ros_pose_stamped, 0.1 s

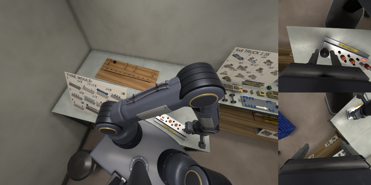R 331 -431 1157, 1 0 -100, 29 96 0, 110. L 293 -163 861, 0 1 -100, -32 95 1, 39. Base. Head 35 61. Camera 25 34 1577, 39 27 -88, 57 -82 0
right_pose: {position: {x: 0.3313, y: -0.4312, z: 1.1573}, orientation: {x: 0.149, y: 0.989, z: 0.000, w: 0.003}}
right_gripper: {position: 0.1100}
left_pose: {position: {x: 0.2928, y: -0.1625, z: 0.8610}, orientation: {x: -0.160, y: 0.987, z: 0.003, w: 0.001}}
left_gripper: {position: 0.0394}
base: {forward: 0.0000, left: 0.0000, turn_left: 0.000}
head: {pan: 0.603, tilt: 1.073}

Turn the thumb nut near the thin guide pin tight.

right_pose: {position: {x: 0.3313, y: -0.4310, z: 1.1573}, orientation: {x: 0.149, y: 0.989, z: 0.000, w: 0.003}}
left_pose: {position: {x: 0.2927, y: -0.1624, z: 0.8609}, orientation: {x: -0.159, y: 0.987, z: 0.003, w: 0.001}}
left_gripper: {position: 0.0004}
base: {forward: 0.0000, left: -0.0001, turn_left: 0.000}
head: {pan: 0.601, tilt: 1.071}
